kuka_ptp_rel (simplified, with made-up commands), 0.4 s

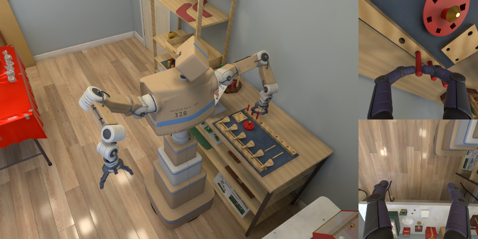R joints -6 132 1 104 -71 38 23, 288 -521 347, 0 0 -100, 0 100 0, 126, tips 0 -74 146, 0 74 147. L joints 22 102 -65 110 -58 -11 147, 107 610 81, -19 18 -97, -70 -71 0, 9, tips 0 14 129, 0 -12 130. Torso joints 568. Base. Camera 977 -606 1417, -59 36 -72, 50 86 2

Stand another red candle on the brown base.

L: PTP_REL {A1 1.05, A2 2.78, A3 1.83, A4 2.52, A5 -2.46, A6 1.73, A7 0.91}
L: GRIP(0.0)
